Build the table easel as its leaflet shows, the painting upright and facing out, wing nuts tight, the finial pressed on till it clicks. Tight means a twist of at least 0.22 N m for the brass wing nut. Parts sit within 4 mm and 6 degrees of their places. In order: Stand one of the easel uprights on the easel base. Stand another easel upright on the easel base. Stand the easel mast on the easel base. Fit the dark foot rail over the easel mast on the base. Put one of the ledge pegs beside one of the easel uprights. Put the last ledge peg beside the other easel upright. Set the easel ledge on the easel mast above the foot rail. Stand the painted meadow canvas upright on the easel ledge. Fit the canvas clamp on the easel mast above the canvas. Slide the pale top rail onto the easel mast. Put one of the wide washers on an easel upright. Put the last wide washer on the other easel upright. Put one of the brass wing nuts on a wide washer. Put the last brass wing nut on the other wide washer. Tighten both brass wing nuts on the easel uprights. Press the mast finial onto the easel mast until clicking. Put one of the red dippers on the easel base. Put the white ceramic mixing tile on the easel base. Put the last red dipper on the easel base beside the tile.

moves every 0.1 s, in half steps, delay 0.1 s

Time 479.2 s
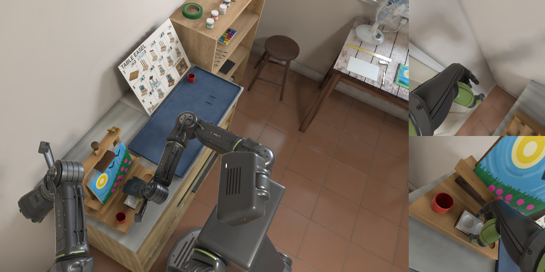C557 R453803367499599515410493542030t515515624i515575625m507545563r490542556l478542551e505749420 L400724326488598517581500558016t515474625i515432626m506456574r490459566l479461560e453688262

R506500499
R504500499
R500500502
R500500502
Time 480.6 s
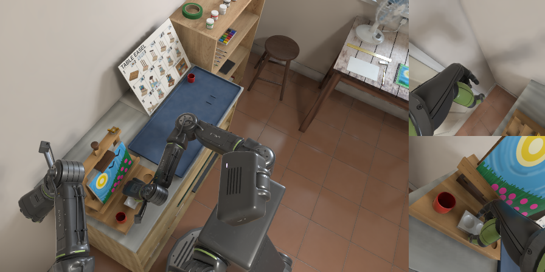C557 R453804366499599515410493542030t514515624i514575625m507545563r490542556l478542551e505750419 L400724326488598517582500558016t515474625i515432626m506456574r490459566l479461560e453688262

Rt501505500i500495500
Rt500499500i500501500r500499500
Rt500497500i500502500r500499500
Rt501495500i501504500
R504502499t502493500i501508500m500499504r500499502l500499501
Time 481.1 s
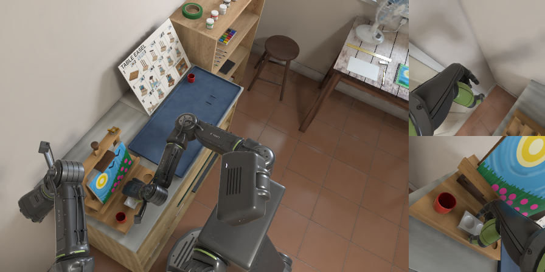C557 R453804366499599515410493542033t513513624i514578626m507545563r490542556l478542551e505750419 L400725326488598517581500558016t515474625i515432626m506456574r490459566l479461560e453688262

Rt502492500i500506500m500498507r500499506l501498505
Rt503493500i500504500m500498507l500499504
Rt503493501i500501500m500500506l500499503
R504494499m500501504r500500502l500500502
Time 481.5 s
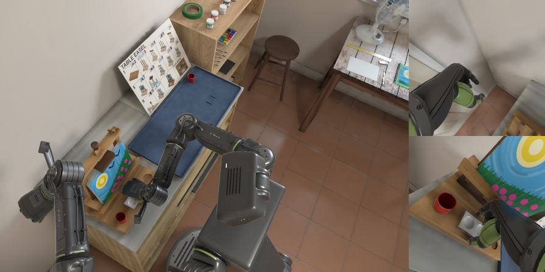C557 R453804366499599515410493542040t514509624i515584626m507543571r490541562l478540555e505750419 L400724326488598517581500558016t515474625i515432626m506456574r490459566l479461560e453688262

R506484497t503495500r500500502
R503466496t500502500m500500502r500500502l501500502
R503456494t499504500r500500502
R503458494r500500502l500500502e491470495
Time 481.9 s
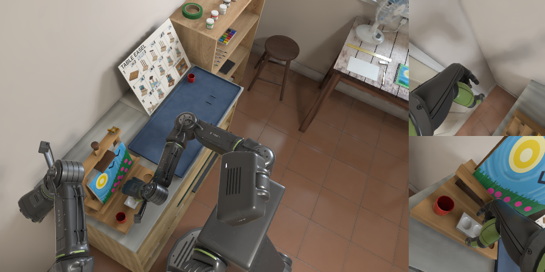C557 R453798365499599515410493542042t516507625i515584626m507544574r490541564l479539558e504748419 L400724326488598517582500558016t515474625i515432626m506456574r490459566l479461560e453688262

R501466496t499503500e494476497
R502480500l500500501
hold
R502496502
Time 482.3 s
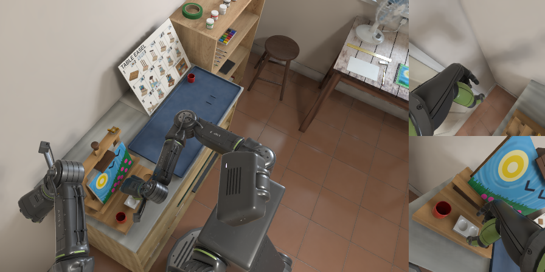C557 R453793364499599515410493542040t515509625i515584626m507544574r490541566l478539559e503744419 L400724326488598517582500558016t515474625i515432626m506456574r490459566l479461560e453688262

hold
Rt500501500i500498500
R516500516498502498500t500503500i500496500
R535504536492506499500t500504500i500496500
R550506556486512498500i500495500
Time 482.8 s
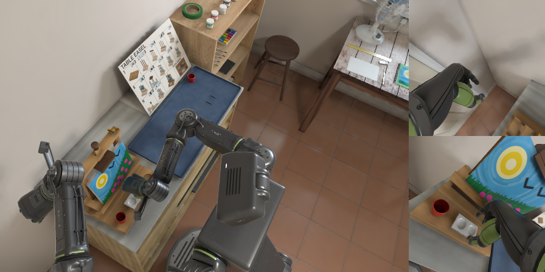C557 R456794368500599512410494544035t515512625i515581626m507544574r490541566l478539559e506746423 L400725326488598517582500558016t515474625i515432626m506456574r490459566l479461560e453688262

R558508571484514498500t500503500
R561508581484516498500t500503500e585508578
R562506585484518500500t501504499i501495499e594502572
R558504587486520500500t500501500i500499500e602498567
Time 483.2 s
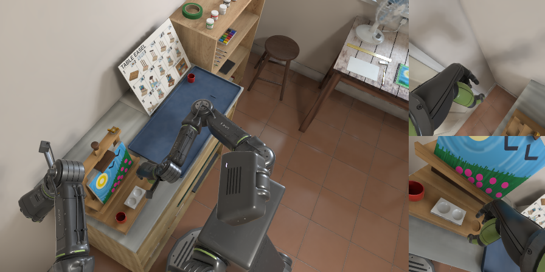C557 R469796385501600500417501555029t515516624i515576625m507544574r490541566l478539559e524748439 L400724327488598517582500558016t515474625i515432626m506456574r490459566l479461560e453688262

R554504592488522500500t500501500i500501500
R549502594490522501500
R545500595492522503500
R539498596495524505500
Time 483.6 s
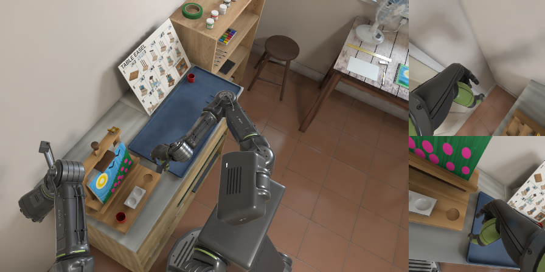C557 R479797405499600491427505568029t515516624i515577625m507544574r490541566l478539559e549747451 L400724327488598517582500558016t515474625i515432626m506456574r490459566l479461560e453688262

R535496598497524504500e597482519
R533496599497524506500e590476510
R529494599497526506500
R527494599499528508500
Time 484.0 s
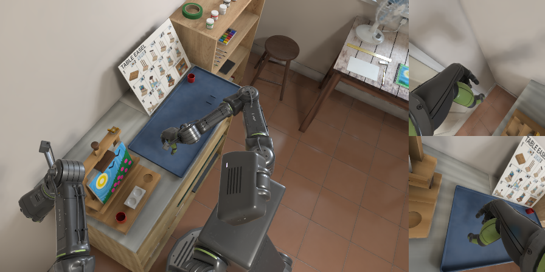C557 R486796428493599489441505581029t515516624i515577625m507544574r490541566l478539559e570743454 L400724327488598517582500558016t515474625i515432626m506456574r490459566l479461560e453688262

R525494600501528510500
R523494600501526510500
R521492600501528510500
R521492598501528510500
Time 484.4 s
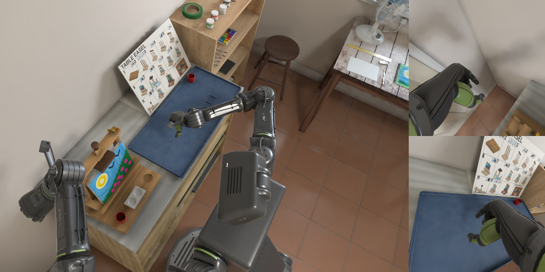C557 R491795451483598491459501591029t515516624i515577625m507544574r490541566l478539559e583741453 L400724327488598517582500558016t515474625i515432626m506456574r490459566l479461560e453689262

R521494598504528512500
R519494598504528512500
R519494598504530512500
R521496598504530514500
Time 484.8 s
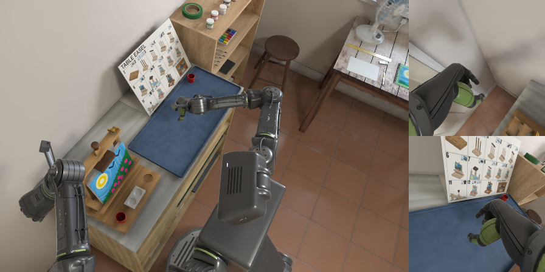C557 R494794474474596497480497598029t515516624i515577625m507544574r490541566l478539559e589740452 L400724327488598517582500558016t515474625i515432626m506456574r490459566l479461560e453689262

R523496598504530514500
R523496598502530512500e502496500
R523498598502530512500e494494503
R525500596504530514500
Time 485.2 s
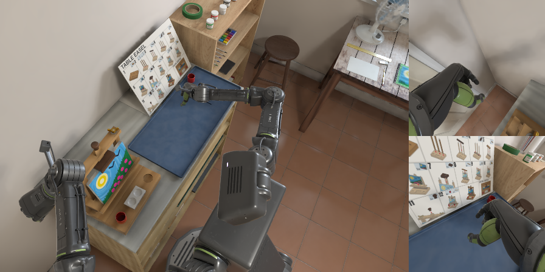C557 R499794497465593505503495600029t515516624i515577625m507544574r490541566l478539559e589739451 L400724327488598517582500558016t515474625i515432626m506456574r490459566l479461560e453688262

R526500593504530512500
R530502593502530512500
R534504592502530512500
R536506592501530510500
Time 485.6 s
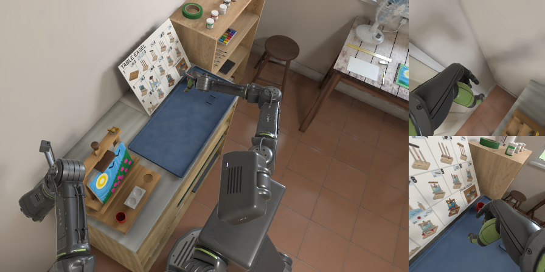C557 R505795519459590515527496596029t515516624i515577625m507544574r490541566l478539559e586741452 L400724327488598517582500558016t515474625i515432626m506456574r490459566l479461560e453688262

R538508586501528510500
R534508576501526508500
R532506562499522506500
R524504543501516504500
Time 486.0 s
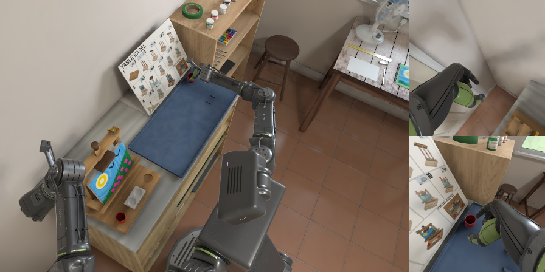C557 R512797536457587522545499589029t515516624i515577625m507544574r490541566l478539559e580744453 L400724327488598517582500558016t515474625i515432626m506456574r490459566l479461560e453688262

R516502526500510502500
R508500513500506502500
hold
R502496498
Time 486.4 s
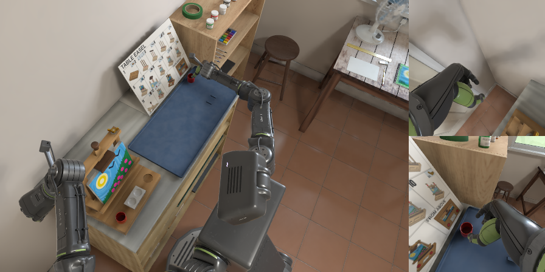C557 R514798541457587525549500587029t515516624i515577625m507544574r490541566l478539559e577745453 L400724327488598517582500558016t515474625i515432626m506456574r490459566l479461560e453688262

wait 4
R499496496
R497494494
hold
hold
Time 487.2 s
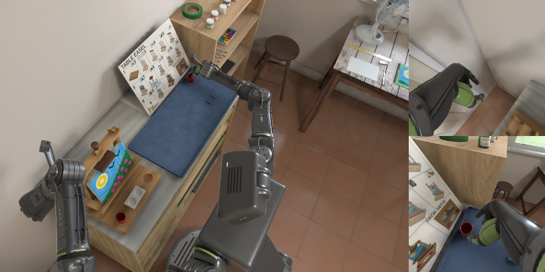C557 R514798541457587525549500587029t515516624i515577625m507544574r490541566l478539559e577745453 L400724327488598517581500558016t515474625i515432626m506456574r490459566l479461560e453688262

hold
R496506501
R488518504
R481528507
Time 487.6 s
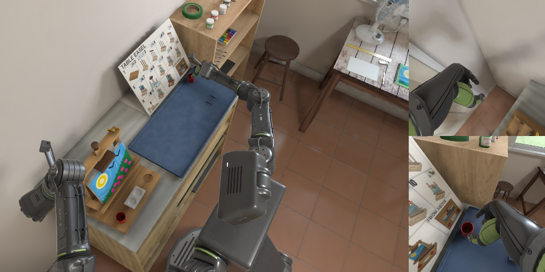C557 R513800541457587525549500587029t515516624i515577625m507544574r490541566l478539559e575746453 L400724327488598517582500558016t515474625i515432626m506456574r490459566l479461560e453688262

R479532509
R485530506e464512499
R490524501e472508500
R496518501
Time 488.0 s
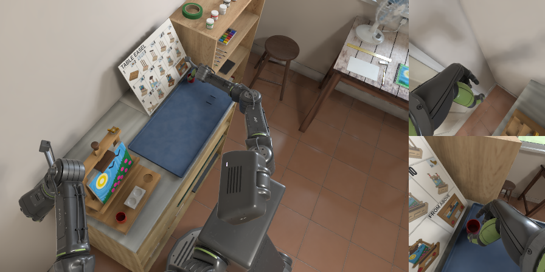C557 R509807543457587525549500587029t515516624i515577625m507544574r490541566l478539559e568748453 L400724327488598517582500558016t515474625i515432626m506456574r490459566l479461560e453688262

R500516498
R502506498
hold
hold
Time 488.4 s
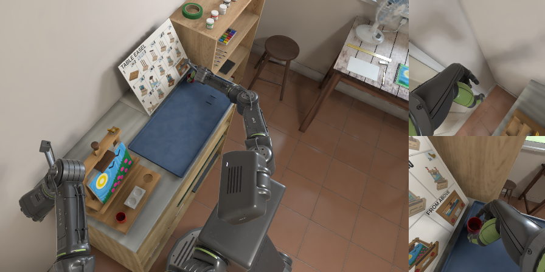C557 R509810543457587525549500587029t515516624i515577625m507544574r490541566l478539559e567750453 L400724327488598517582500558016t515474625i515432626m506456574r490459566l479461560e453688262

hold
Rt500505500i500495500
hold
Rt500505500i500495500
Rt500504500i500495500
Rt500501500i500498500
Rt501505499i501494499m500500499r500500499
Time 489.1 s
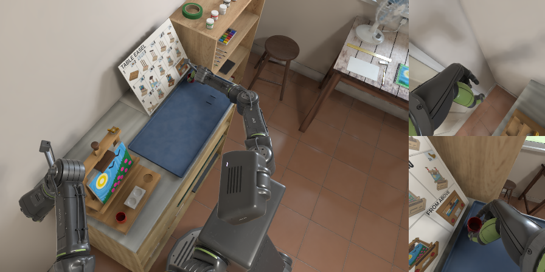C557 R509810543457587525549500587022t515521625i515573626m507544574r490541566l478539559e567750453 L400724327488598517582500558016t515474625i515432626m506456574r490459566l479461560e453688262

Rt500510498i501490498m500500497r500500497l501500497
Rt500511498i501489498
R501490496t500512498i501488498m500500497r500500497
R501478496t501512498m500500497r500500497l501501498
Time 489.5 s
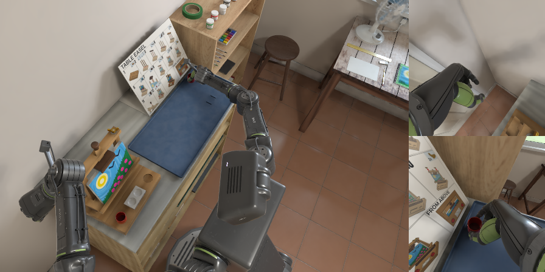C557 R509810543457587525549500587020t515522624i515571625m507544571r490541563l479540556e567750453 L400724327488598517582500558016t515474625i515432626m506456574r490459566l479461560e453688262

R500464498m500500497l501501498
R500454498m500500497r500500497l500500498
R501454496m500500497l500500498
R501462496m500500497r500501497l500500498
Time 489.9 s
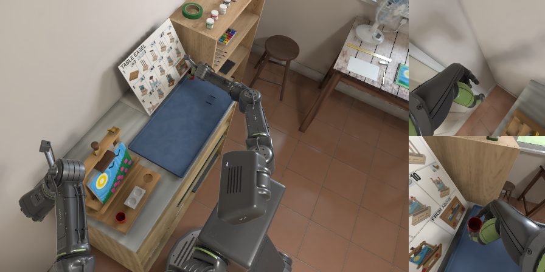C557 R509801543457587525549500587020t515522624i515571626m507544567r490540559l479540554e569746453 L400724327488598517582500558016t515474625i515432626m506456574r490459566l479461560e453688262

R502478498
R502488498m500500497r500501498l500501498
hold
hold
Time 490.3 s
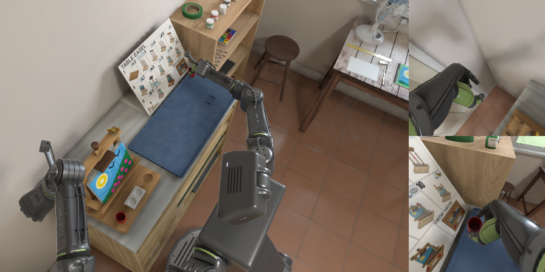C557 R509799543457587525549500587020t515522624i515571626m507544564r490542557l478541551e570746454 L400724327488598517581500558016t515474625i515432626m506456574r490459566l479461560e453688262

Rm500501499r499501499l500501499
R494496485500498500500
R481492460498494500500
R470486437496490501500
R461484420496488499500
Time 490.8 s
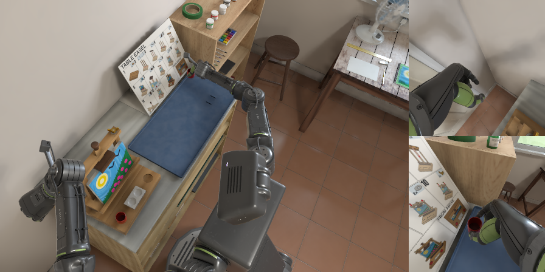C557 R506798538456587522547501588021t515522624i515571626m507545563r489542556l478542551e574745454 L400724327488598517582500558016t515474625i515432626m506456574r490459566l479461560e453688262

R458484409496488499500e522488499
R455486405496486501500e518484500
R457486403496484499500e510488501
R459488401496484499500e510496499
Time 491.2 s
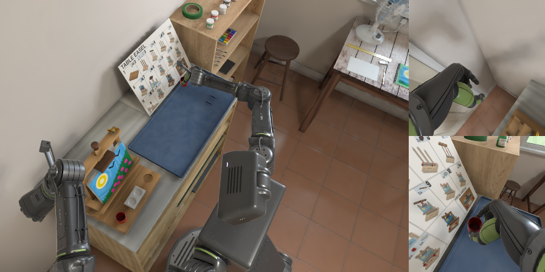C557 R497795518455588516538503593021t515522624i515571626m507545563r489542556l478542551e578742453 L400724327488598517581500558016t515474625i515432626m506456574r490459566l479461560e453688262

R463490400496484499500
R464490398496484501500
R467490400498482500500
R467490400498482498500
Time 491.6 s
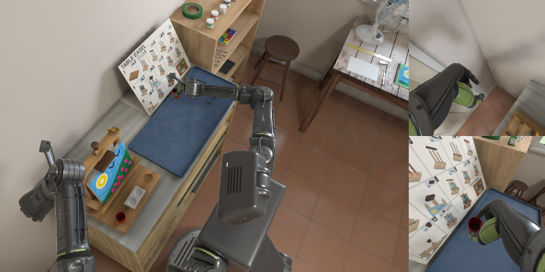C557 R489793496454588508526505596021t515522624i515571626m507545563r489542556l478542551e580742453 L400724327488598517581500558016t515474625i515432626m506456574r490459566l479461560e453688262

R468492397498482498500
R470494395500480500500
R472494395500478500500e484500502
R474494396500480500500t502512497r500501500e478500503
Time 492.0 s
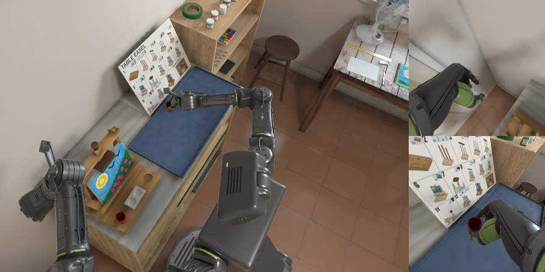C557 R482792473454589502512504599021t515522624i515571626m507545563r489542556l478542551e577743453 L400724327488598517582500558016t515474625i515432626m506456574r490459566l479461560e453688262

R474494396502478500500e470504502
R476496396502478500500
R478498396500476500500
R480498396500476500500
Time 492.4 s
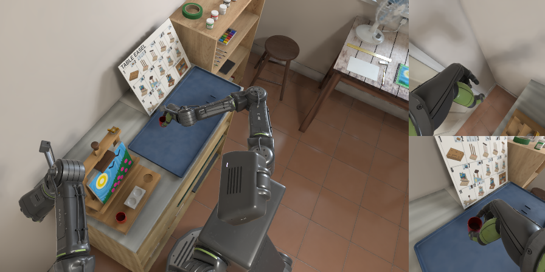C557 R476792450454589495496503600021t515522624i515572626m507545563r490543556l478542551e570745454 L400724327488598517582500558016t515474625i515432626m506456574r490459566l479461560e453688262

R480496396502476500500
R480498396502474500500e449510497
R480498398500474502500e447506495
R482498395500472502500
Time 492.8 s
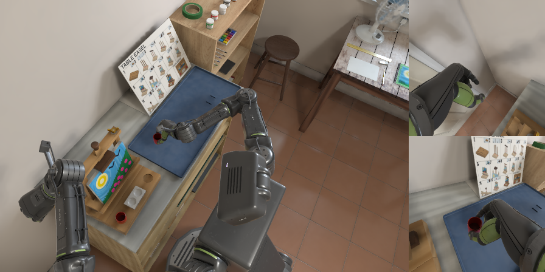C557 R472792427456589488476502597021t515522624i515572626m507545563r490543556l478542551e559747453 L400724327488598517581500558016t515474625i515432626m506456574r490459566l479461560e453688262

R482498395502470502500
R482498395502470502500
R483500401500472502500e437510482
R486502407500472502500
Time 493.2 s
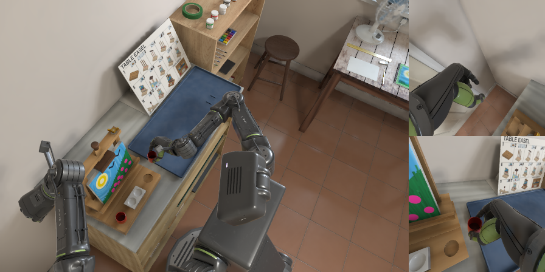C557 R468792403458588479456500590021t515522624i515572626m507545563r490543556l478542551e546751449 L400724327488598517581500558016t515474625i515432626m506456574r490459566l479461560e453688262

R488510427500476502500
R495524458498486502500
R500528482
R501524494
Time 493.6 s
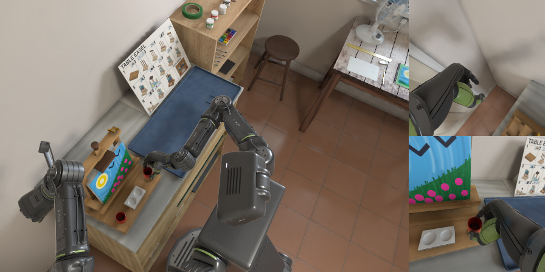C557 R466796390461588473443500582021t515522624i515572626m507545563r490543556l478542551e540755446 L400724326488598517581500558016t515474625i515432626m506456574r490459566l479461560e453688262

R502514500
hold
hold
R502498500
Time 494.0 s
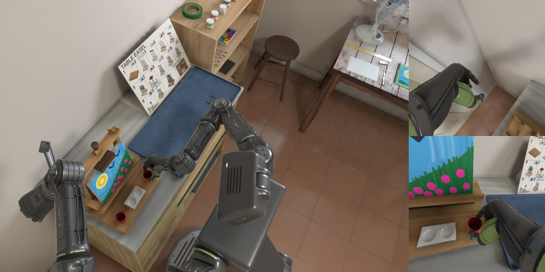C557 R466799390460588473443500582021t515522624i515572626m507545563r490543556l478542551e540756446 L400724327488598517581500558016t515474625i515432626m506456574r490459566l479461560e453688262

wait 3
Ri502487497
hold
Rt500511498
hold
hold
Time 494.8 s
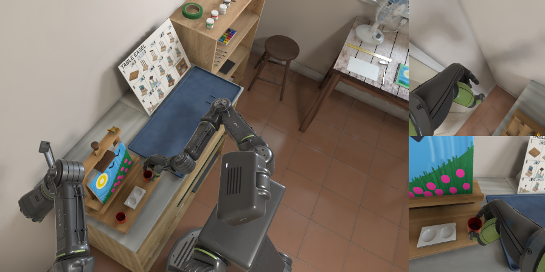C557 R466799390460588473443500583021t515522624i515571625m507545563r490543556l478542551e540756446 L400724327488598517581500558016t515474625i515432626m506456574r490459566l479461560e453688262

hold
R502500502
hold
hold
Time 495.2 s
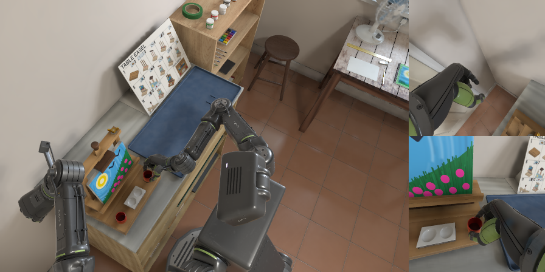C557 R466799390460588473444500583021t515522624i515571625m507545563r490543556l478542551e541756446 L400724327488598517582500558016t515474625i515432626m506456574r490459566l479461560e453688262

hold
R500502502
R499508504
R499510504
R500510502
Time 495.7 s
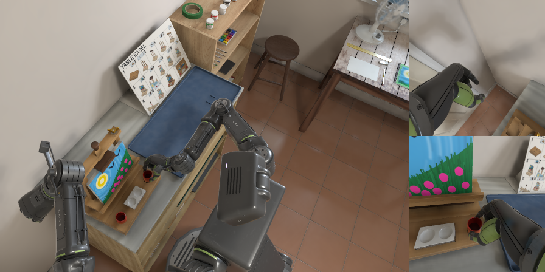C557 R465801391460588473443500582021t515522624i515571625m507545563r490543556l478542551e541757446 L400724327488598517582500558016t515474625i515432626m506456574r490459566l479461560e453688262

R502510500t502512498i501489497
R502510500
R502508500
hold
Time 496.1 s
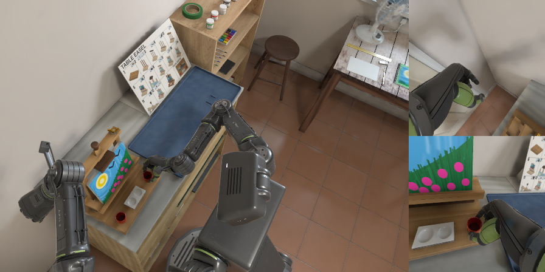C557 R465802390460588473443499582021t516521624i516570625m507545563r490543556l478542551e542758446 L400724326488598517581500558016t515474625i515432626m506456574r490459566l479461560e453688262

hold
R502502502t500510499i500493499
R504500501t500503500i500498500
R507490505t500499500i500501500e503488504
R511480509t500497500i500503500e507480509
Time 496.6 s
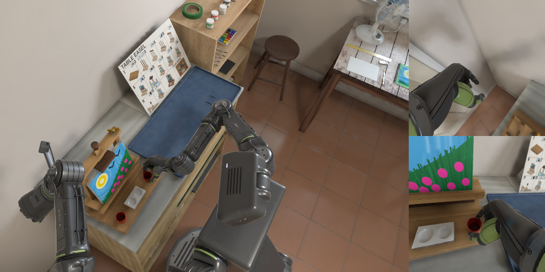C557 R465802391460588473443500582023t516520625i515570625m507545563r490543556l478542551e542757446 L400724326488598517581500558016t515474625i515432626m506456574r490459566l479461560e453688262

R515468510t500496500i500505500
R520460512t500495499i500507500m500499505r500498503l500498504
R519462508m500498507r500497504l500499503
R515474506t500498500m500498507r500500505l501498505
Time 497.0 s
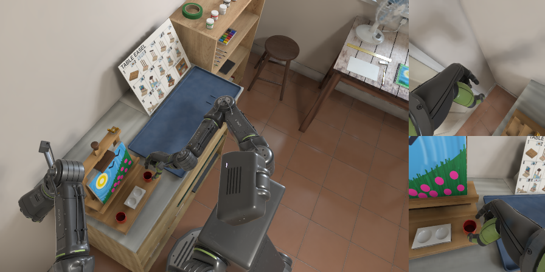C557 R468795393460588473444500583030t516515624i515577625m507544566r490542558l478541553e545753449 L400724327488598517582500558016t515474625i515432626m506456574r490459566l479461560e453688262

R506484503m499500506r500500503l501499502
Rl500500502
Rm500501503r500500502l500500502
Rr500500502
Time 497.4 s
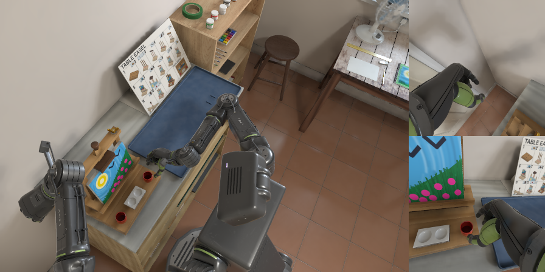C557 R469793394460588473444500583032t516513625i515579625m506543573r490541562l478540556e546752449 L400724327488598517581500558016t515474625i515432626m506456574r490459566l479461560e453688262

R501496496r500500502
R493482481503498504500r500500502l501500502
R481464464505498505500
R469454448509496509500e424488472
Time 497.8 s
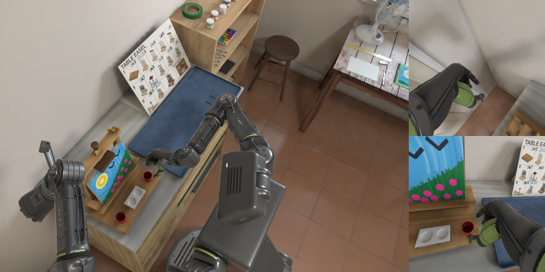C557 R468790391459587474443498582032t516513625i515579625m506543574r490541564l478540558e540752447 L400724327488598517582500558016t515474625i515432626m506456574r490459566l479461560e453688262

R459450437512494513500r500499501l500499501e412484463
R453458432514494514500e407488450
R450470430518492516500r500499501e412494445
R455484437516492516500e428498445
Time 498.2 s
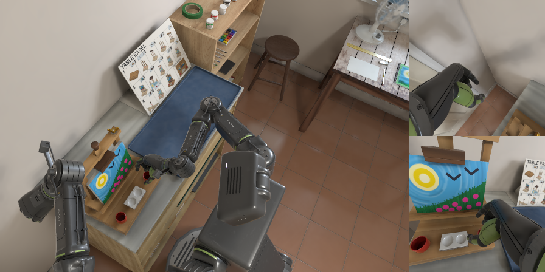C557 R458781377452585480440485579032t516513625i515579625m506543574r490540566l478539560e521749436 L400725326488598517581500558016t515474625i515432626m506456574r490459566l479461560e453688262

R461494449514494514500e446500455
R473500463509496511500e463502465
R485502478505498507500
R497502490503498504500
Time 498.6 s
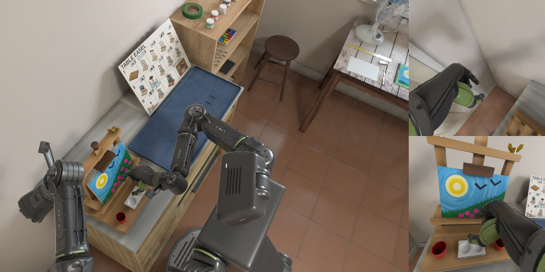C557 R450780367445582486439472574032t516513625i515579625m506543574r490540566l478539560e511749428 L400724326488598517581500558016t515474625i515432626m506456574r490459566l479461560e453688262

hold
hold
R502498502
hold
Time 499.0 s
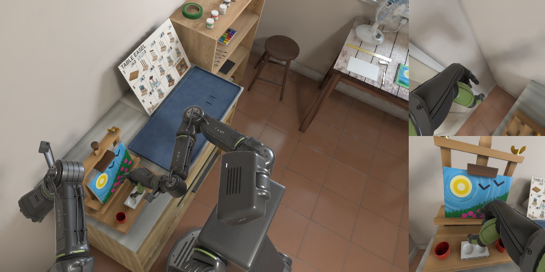C557 R449780366444582486439471573032t516513625i515579625m506543574r490540566l478539560e511749428 L400724326488598517582500558016t515474625i515432626m506456574r490459566l479461560e453688262

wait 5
R504498501
hold
hold
hold
R495500505500502500500
R489500508
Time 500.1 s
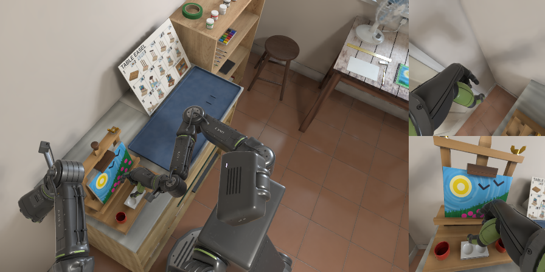C557 R449780366444582486439471574032t516513625i515579625m506543574r490540566l478539560e511749428 L400724326488598517581500558016t515474625i515432626m506456574r490459566l479461560e453688262

R489500508
R491500507
R493500507
R495498505
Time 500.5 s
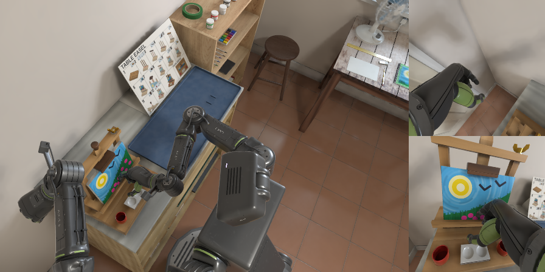C557 R446781368444582487439471574032t516513625i515579625m506543574r490540566l478539560e512750428 L400724326488598517581500558016t515474625i515432626m506456574r490459566l479461560e453688262

Rt499501500i499501501
hold
Ri500502501
R502500502i500503500
hold
Ri500503500
